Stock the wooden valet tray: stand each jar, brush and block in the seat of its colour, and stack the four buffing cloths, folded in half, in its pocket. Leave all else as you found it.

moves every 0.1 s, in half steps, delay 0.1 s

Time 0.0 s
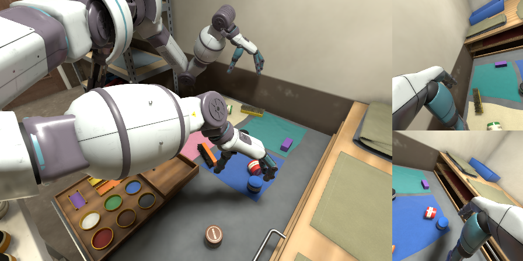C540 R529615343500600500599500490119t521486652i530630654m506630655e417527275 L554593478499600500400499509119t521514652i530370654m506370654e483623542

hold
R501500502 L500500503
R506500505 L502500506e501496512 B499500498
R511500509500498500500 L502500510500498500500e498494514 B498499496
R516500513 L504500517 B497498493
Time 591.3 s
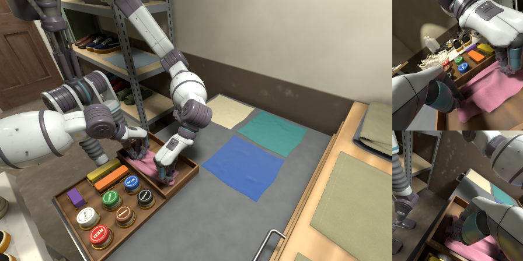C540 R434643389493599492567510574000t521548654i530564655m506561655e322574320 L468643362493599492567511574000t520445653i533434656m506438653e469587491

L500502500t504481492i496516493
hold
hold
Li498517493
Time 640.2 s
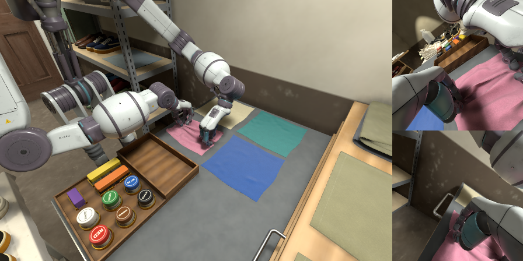C540 R479646445502600502567497574004t522548650i530570653m506574653e375593349 L508646412499600499567501574000t523455650i529436651m506434652e478573525

Lt499503501m500501501
Rt500495502i500502501 Lt499502501i500500501m500502501
R498508497t500501500i500497500m500498500 L501508502t499495499i500504499m500504499
Rt501509498i500492498m500495499 Lt500487497i500509497m500506498
R499508498t502515495i500489496m500493498 L503506500t501483495i500511496m500507497
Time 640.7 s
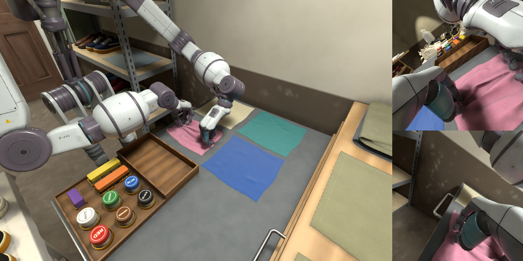C540 R478646445502600502567497574005t522547651i530571653m506574654e376593349 L508646412499600499567501574000t523457651i529438653m506436654e478573525

R499506498i500490496m500492497
Rt501512496 L501506502t501483494i499513495m501507497
Ri500491497 Lt500482494
Rm501496499 Li499513495m501507498
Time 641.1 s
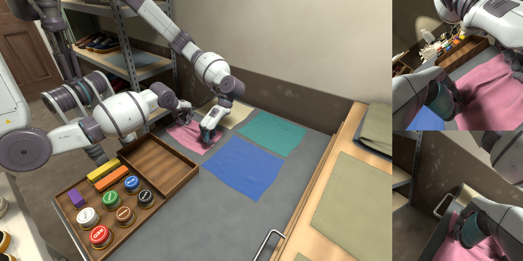C540 R478646445502600502567497574000t522553650i530567653m505569652e376593349 L508646412499600499567501574000t523457652i530438654m505439653e478573525

Rt501510496i499490497m501495499 Lt501481494
Li500514495
Rt502511496i499490496m500495499 Lt501480494m501507497
Rt502511496 Lt500479493
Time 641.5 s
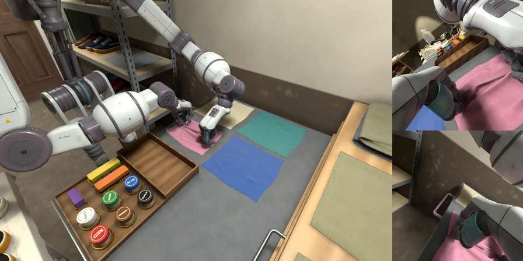C540 R478645445501600502567497574000t522554650i530566653m506568653e376593349 L508645412499600499567501574000t524458652i531439654m506440654e478573525

Ri500489496 Li497514494
R500506497t502512496m500495498 L502504503t500478493
R499502496 L502502503
R499494496500500503500 L503494500500500497500i499515494
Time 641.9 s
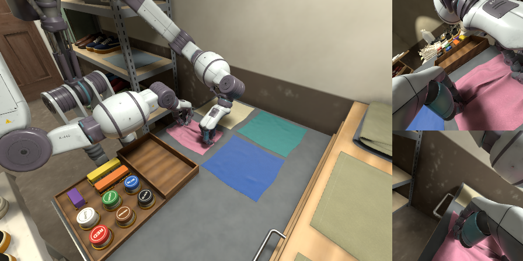C540 R478645445501600502567497574000t522554650i530566653m506567653e376593349 L508645412499600499567501574000t523457653i529438654m507440654e478573525

R498484494t502513495i499488495m501495498 L500484500i500516493
R500472493501500504500 L499472498498500497500t501478492
R499464491501500504500 L496464498498500497500i501516493
R498460490502500506500m500495498 L495460496497500495500
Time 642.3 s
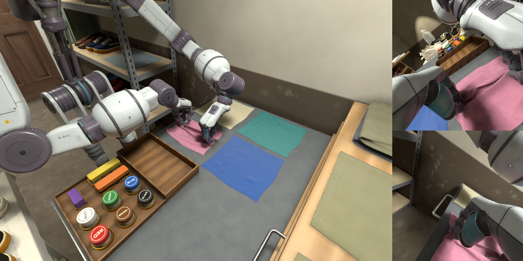C540 R478641444499600502567499574000t521554650i530566653m506566653e376593348 L508641412501600498567501574000t523457653i529438655m507441654e478572526

R496460488502500506500 L495460493
R495460486 L494462492498500497500
R494462485501500504500 L495462489498500497500
R493464483503500505500 L494462487497500495500
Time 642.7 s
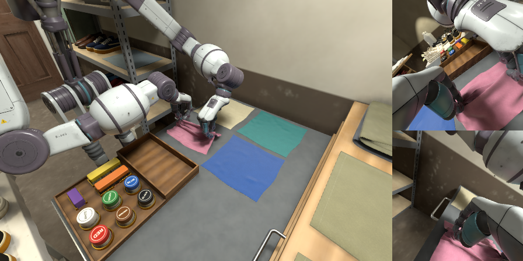C540 R477633441497600503567500574000t521554650i530566653m506566653e378591345 L507633410504600497567500574000t523457653i529438655m507441654e479570528

R493464480503500505500 L492462486495500496500
R491464480 L490464485496500498500
R490466478502500503500 L489464484496500498500
R486468476503500505500 L486466480
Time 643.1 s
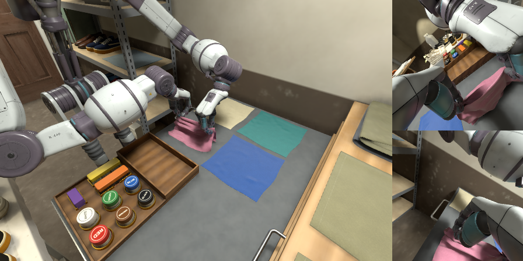C540 R476626437495600505567500574000t521554650i530566653m506566653e378589341 L506625407507600494567500574000t523457653i529438655m507441654e480569529

R485470471 L484470477498500497500
R483472473502500503500 L482472474
R481476472 L482474474498500497500
R482478474502500503500 L482476474
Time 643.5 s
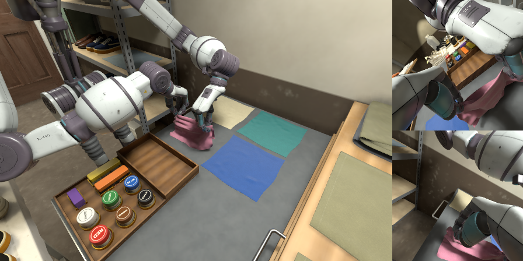C540 R473619432493600507567500574000t521554650i530565653m506566653e376586336 L503619403509599493567499574000t523457653i529438655m507441654e481569528

R483480475 L482480478497500500500
R488484479 L487484482497500500500
R491490487501500502500 L492488489
R494494492 L494494492
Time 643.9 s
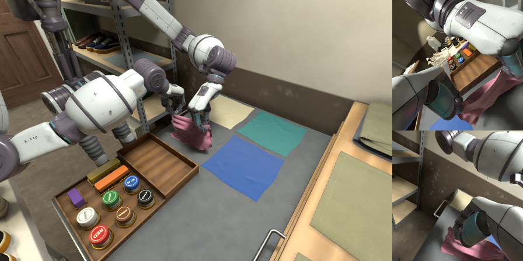C540 R469616427492599507567500574000t521554650i530565653m506566653e373584331 L500615398510599491567500574000t523457653i529438655m507441654e482570525

hold
hold
hold
hold
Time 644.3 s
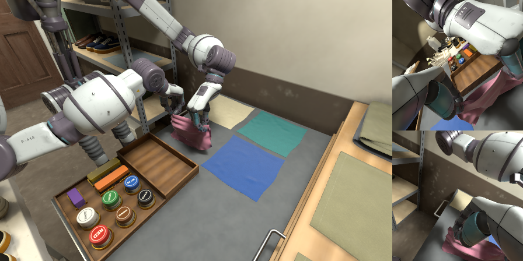C540 R469615426491599508567500574000t521554650i530565653m506566653e372583330 L499614398510599491567500574000t523457653i529438655m507441654e482570525

hold
hold
L500500500
hold
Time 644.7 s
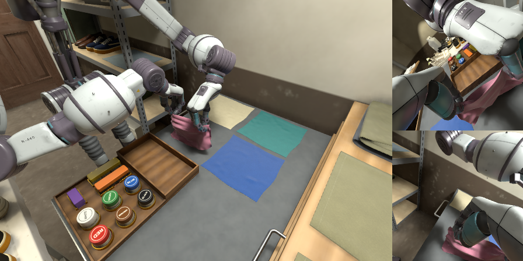C540 R469615427491599508567500574000t521554650i530565653m506566653e373583330 L499615398510599491567500574000t523457653i529438655m507441654e482570525

hold
hold
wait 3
R498502497 L498502497
R493502493 L493502493
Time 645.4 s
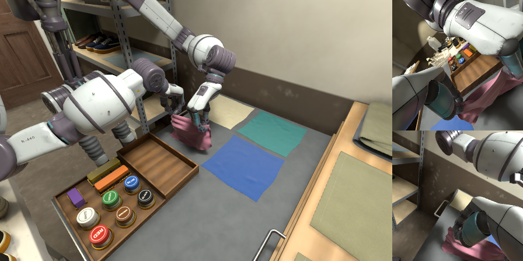C540 R469615427491599508567500574000t521554650i530565653m506566653e373583330 L499614398510599491567500574000t523457653i529438655m507441654e482570525

R486506483 L486504483
R480506478 L480506475499500498500
R474510469 L475510468
R472510466 L470512465
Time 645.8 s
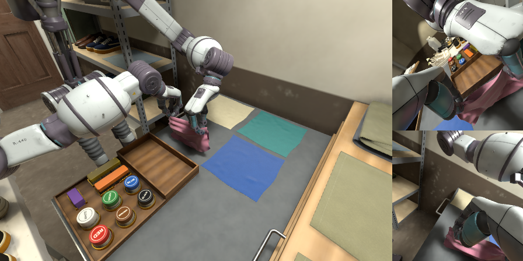C540 R466616423491599508567500574000t521554650i530565653m506566653e369583328 L497616394511599490567500574000t523457653i529438655m507441654e481571523

R469510463 L469512463
R468510464 L469512463
R468512464 L469510463
R467512467 L468510464
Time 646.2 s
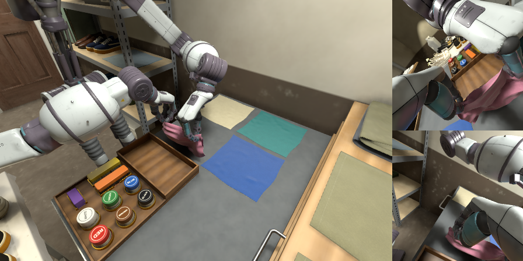C540 R460618416491599508567500574000t521554650i530565653m506566653e361580323 L491618387511599490567500574000t523457653i529438655m507441654e480574517

R468512464 L468510464501500502500
R468512464497500500500 L468512464
R469512466 L468514464502500503500
R467516467499500498500 L469516466502500503500
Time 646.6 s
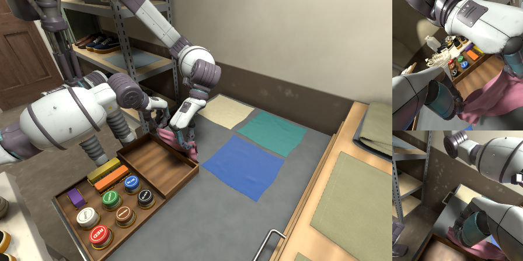C540 R453621409492599507567501574000t521554650i530565653m506566653e352576318 L484620379510599491567500574000t523457653i529438655m507441654e479577510

R469518466498500497500 L472518466502500503500
R470522467 L472522466502500503500
R471522469496500498500 L472524466502500503500
R471526469495500496500 L473524468503500505500
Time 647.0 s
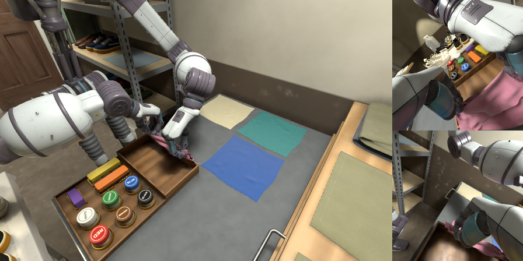C540 R447625402493600506567500574000t521554650i530565653m506566653e343572314 L478624373507600493567500574000t523457653i529438655m507441654e477580503

R471526472495500496500 L474526469503500505500
R471530472494500499500 L475528471502500506500
R474530474493498500500 L475532471500500507500
R476532476493498500500 L477532474500500507500
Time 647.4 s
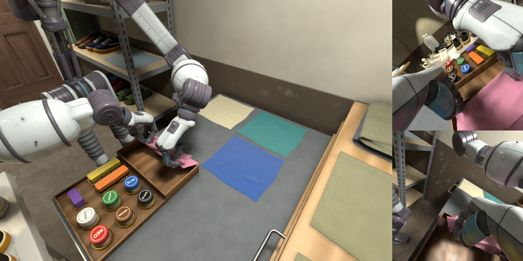C540 R441630396495600502567502574000t521554650i530565653m506566653e335569311 L473630367503600495567501574000t523457653i529438655m507441654e475583496

R477534477493500500500 L478534476499500508500
R478536476491500501500 L481536477497500510500
R482534481491500504500 L483536480497500510500
R488530486491500504500 L487532485496500508500
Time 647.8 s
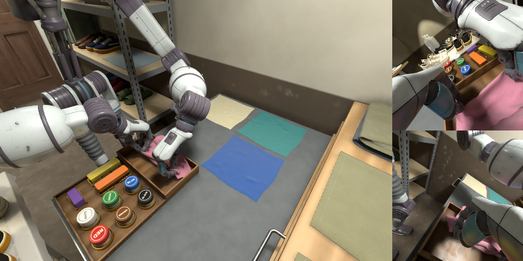C540 R437637391495600496567506574000t521554650i530565653m506566653e331567310 L468637362497600494567506574000t523457653i529438655m507441654e471585491

R491522491 L493524493496500505500
R495514496496500501500 L495516496498500504500
R496506498
R498502501498500501500
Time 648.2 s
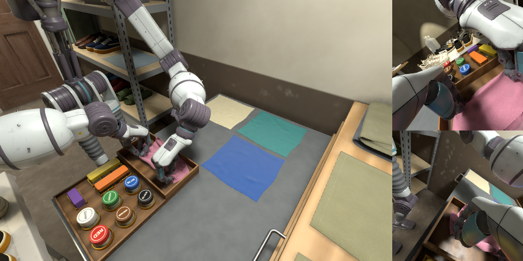C540 R435641389493599492567510574000t521554650i530565653m506566653e330567311 L467641360493600493567510574000t523457653i529438655m507441654e469587489

hold
hold
hold
R500498500
R499496498502500499500 L501498502
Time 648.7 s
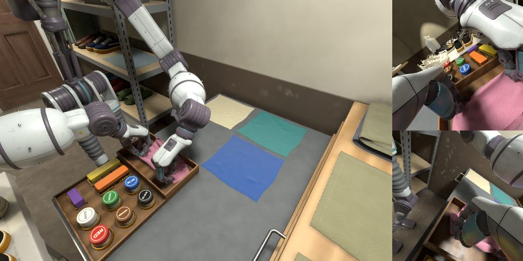C540 R435641389493599492567511573000t521554650i530565653m506566653e330567311 L467641360493600493567510574000t523457653i529438655m507441654e469587489

R499490498503500500500 L502496503
R499484498504500499500 L505492507500500497500
R500476497506500501500 L506490508
R498474497506500501500 L508488511500500497500
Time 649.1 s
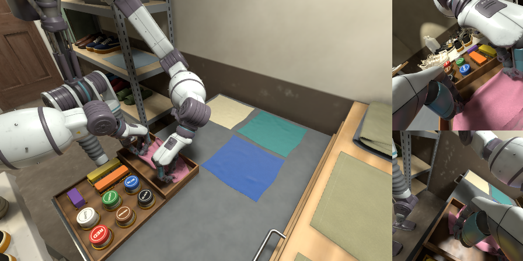C540 R435639389493600494567509574000t521554650i530565653m506566653e330566310 L467640361494600493567509574000t523457653i529438655m507441654e469587490

R499472498506500501500 L509488513502500496500
R502474499507500500500 L510488515501500494500
R504472499507500500500 L509486513
R506474501507500500500 L509488513500500497500
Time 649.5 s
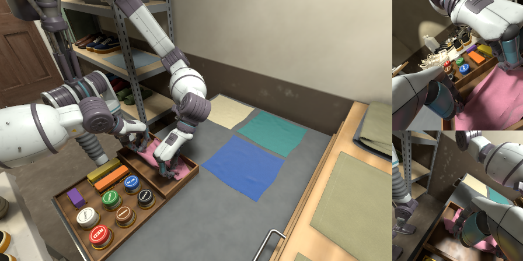C540 R435633389493600498567506574000t521554650i530565653m506566653e329564308 L469637363497600493567507574000t523457653i529438655m507441654e471586492

R507474507507500500500 L509486513502500496500
R509476509508500501500 L509486513501500494500
R511478509507500503500 L509486513501500494500
R512480511506502501500 L509486513
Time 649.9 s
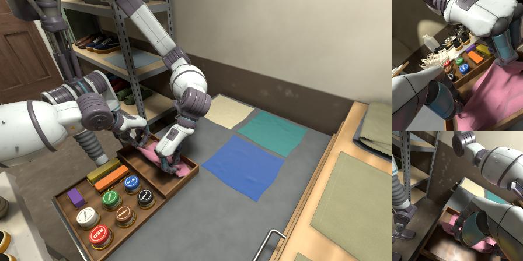C540 R437628390492600503567503574000t521554650i530565653m506566653e330562306 L471635366500600494567504574000t523457653i529438655m507441654e472585495

R515482514506502501500 L508486511500500497500
R515482514506500501500 L511486512500500497500
R515482514504500502500 L511488512502500496500
R515484514504500502500 L510486510502500496500
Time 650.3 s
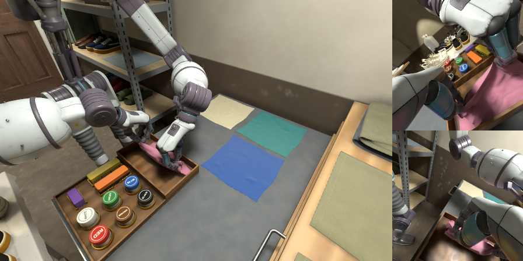C540 R439624393492599507567501574000t521554650i530565653m506566653e333563307 L473632369503600494567502574000t523457653i529438655m507441654e473584497

R515486514504500502500 L506490508
R512488511 L507492507500500497500
R509490509501500502500 L506494505
R505494507
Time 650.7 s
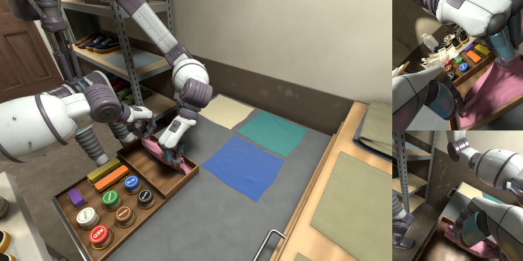C540 R442621396490599509567500574000t521554650i530565653m506566653e337565307 L475630370505600495567500574000t523457653i529438655m507441654e475583499

hold
R500500500
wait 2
R500502500
R500506500 L501498502
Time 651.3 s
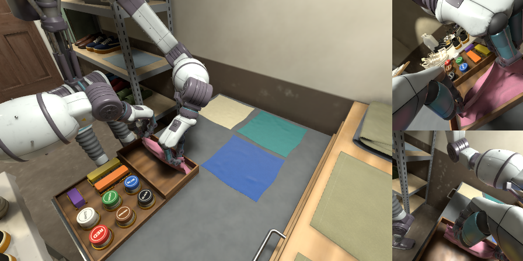C540 R442621396490599509567500574000t521554650i530565653m506566653e338566308 L475630370505600495567500574000t523457653i529438655m507441654e475582499

R501510502499500498500
R502514503 L501498502499500498500
R502518503498500497500 L500496500
R503520505498500497500 L501496502499500498500
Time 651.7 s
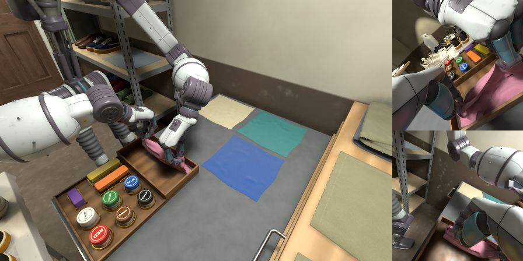C540 R443623397490599508567500574000t521554650i530565653m506566653e338566308 L475629371506600495567500574000t523457653i529438655m507441654e475582499

R503520508497500495500 L503494500499500498500
R505520507497500495500 L504496502499500498500
R505520507495500496500 L503494500499500498500
R506520508495500496500 L501496502499500498500
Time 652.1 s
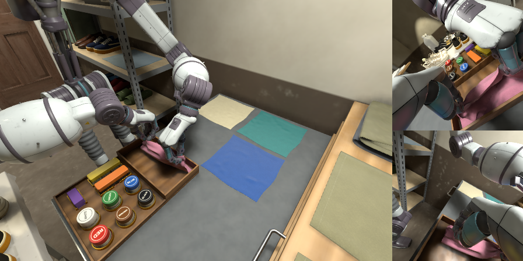C540 R444627398493600506567500574000t521554650i530565653m506566653e337568310 L476628371507600494567500574000t523457653i529438655m507441654e475582500

R506518508 L501496502499500498500
R505516507498500497500 L501498502
R503510505
R502506503
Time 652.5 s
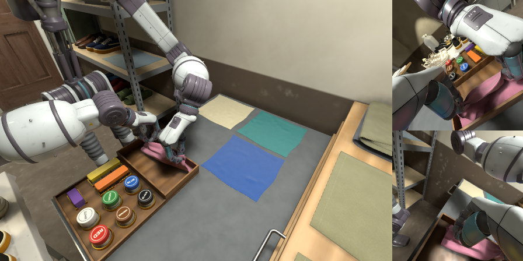C540 R445631399495600504567500574000t521554650i530565653m506566653e338570312 L476627371508600494567500574000t523457653i529438655m507441654e475582501

R501502502499500498500
hold
hold
hold
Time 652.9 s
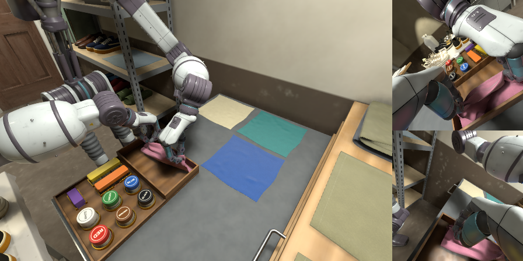C540 R445631399496600503567500574000t521554650i530565653m506566653e338571313 L476627371508600494567500574000t523457653i529438655m507441654e475582501

R502498499 L501498502499500498500
R503496500
R505492504 L504498502
R506490508 L505498504
R509486509 L507496507
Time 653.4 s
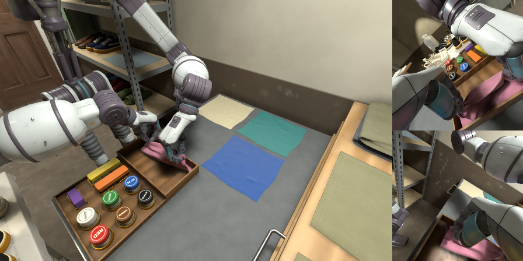C540 R445630400496600503567500574000t521554650i530565653m506566653e338571313 L476627371508599493567500574000t523457653i529438655m507441654e476582501

R510486510 L509494509497500500500
R511488512 L509492509
R513492515 L509494509
R513496515 L507496507
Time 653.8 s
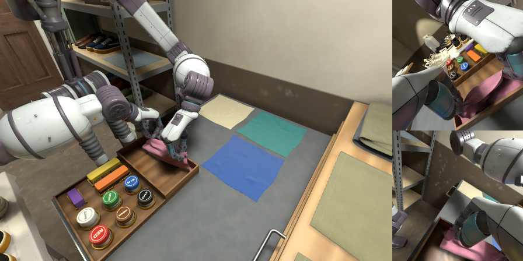C540 R447628402496600503567500574000t521554650i530565653m506566653e341572314 L478626373508599492567500574000t523457653i529438655m507441654e476581503

R511500512 L508498504
R507502507 L505498504
R505502504 L504498502499500498500
R501502502 L500500500
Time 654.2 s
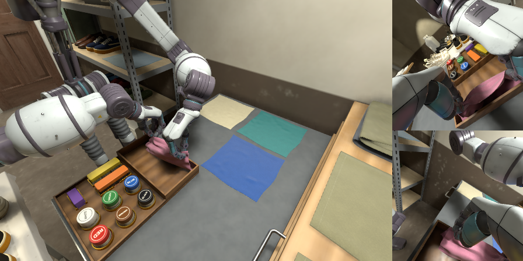C540 R449628404496600503567500574000t521554650i530565653m506566653e344574315 L479625374508599492567500574000t523457653i529438655m507441654e477580504

R498504501 L499502498
R496506498 L495506496501500502500
R494510495 L493512493
R490514490 L492514489503500500500
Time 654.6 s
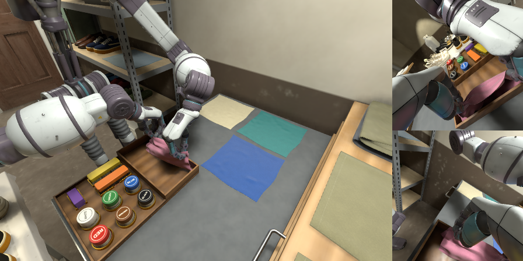C540 R449629404496600503567500574000t521554650i530565653m506566653e343574316 L479626373508599492567500574000t523457653i529438655m507441654e476581504

R489516488 L492516489503500500500
R489516488 L489514488
R489516488 L486516488502500503500
R489516488499500498500 L488516486
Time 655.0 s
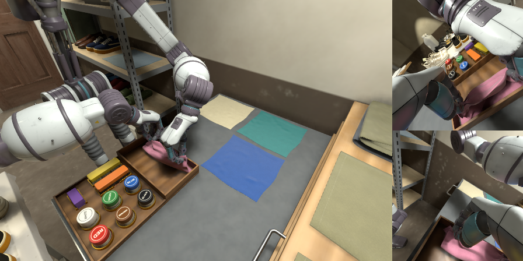C540 R447632402496600503567500574000t521554650i530565653m506566653e341573315 L477629371508599493567500574000t523457653i529438655m507441654e475582501

R489514488 L491516487502500503500
R490512490 L492514489
R490510490 L491510491501500502500
R493508493499500498500 L493506493
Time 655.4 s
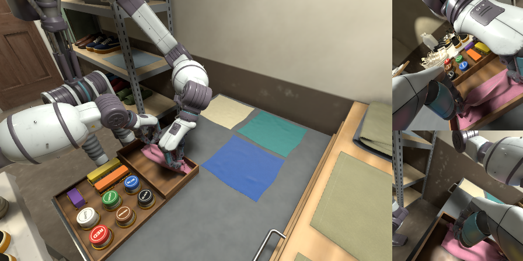C540 R445634400497600503567500574000t521554650i530565653m506566653e338572314 L475632369506600495567500574000t523457653i529438655m507441654e474583498

R495504496 L497504495
hold
hold
L500500500
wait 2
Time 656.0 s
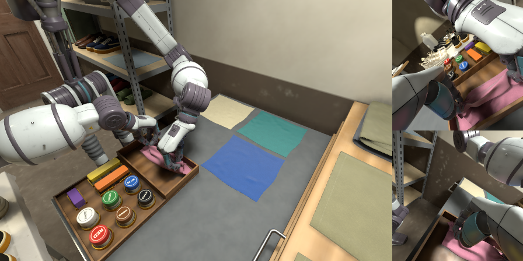C540 R444635399498600502567500574000t521554650i530565653m506566653e336571313 L474633368506600495567500574000t523457653i529438655m507441654e474583497

R499502498 L499502498501500502500
L498502497
R497504495 L497504495
R494504495 L494508495500502503500
R491508491 L491510491
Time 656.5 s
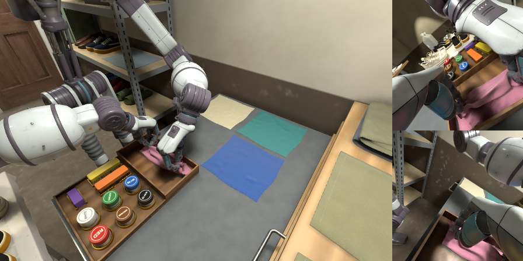C540 R444636398498600502567500574000t521554650i530565653m506566653e336571313 L473633367505600495567500574000t523457653i529438655m507441654e474583496

R491508491 L489512488501500504500
R490510490 L490510485499500506500
R489510491 L490512485499500506500
R488510489 L492514489498500504500
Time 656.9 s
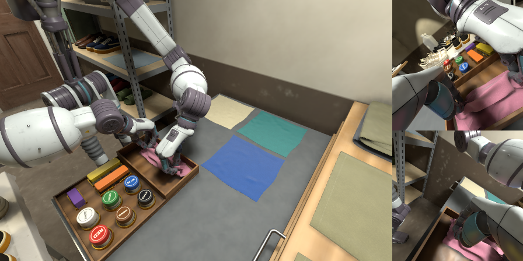C540 R442637396498600502567500574000t521554650i530565653m506566653e334570313 L471636365501600495568503574000t523457653i529438655m507441654e473584494

R490508490 L489514488498500504500
R490508490 L490512490498500504500
R490510490499500498500 L489512488499500506500
R490508490 L490510490498500504500
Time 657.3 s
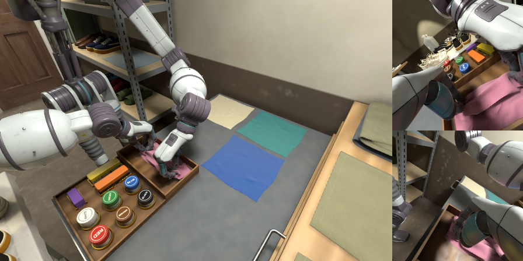C540 R440639394498600502567500574000t521554650i530565653m506566653e332568312 L469638363498600494567506574000t523457653i529438655m507441654e471586492

R493506493 L491508491498500504500
R497504495 L497506495
L498506497500500503500
R499502498 L499504498498500501500
